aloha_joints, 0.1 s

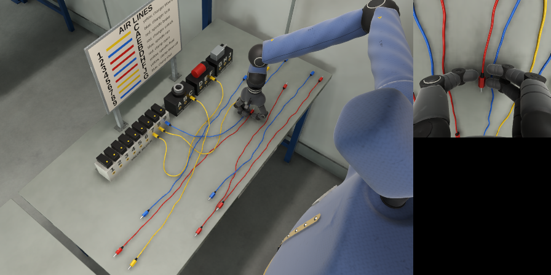R joints 80 64 -112 99 -60 -10 114, 647 -514 855, 1 0 -100, 99 17 1, 14, tips 0 -18 159, 15 18 160, -15 18 160. Torso joints 890. Base. Camera 125 410 2230, 36 -42 -83, -76 -65 0
[1.391, 1.117, -1.949, 1.733, -1.040, -0.171, 1.988, 0.09, 0.000, -0.018, 0.159, 0.015, 0.018, 0.160, -0.015, 0.018, 0.160, 0.890, 0.000, 0.000, 0.000]

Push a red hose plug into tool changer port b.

[1.390, 1.118, -1.949, 1.734, -1.040, -0.171, 1.988, 0.05, 0.000, -0.015, 0.159, 0.015, 0.014, 0.160, -0.015, 0.014, 0.160, 0.890, 0.000, 0.000, 0.000]
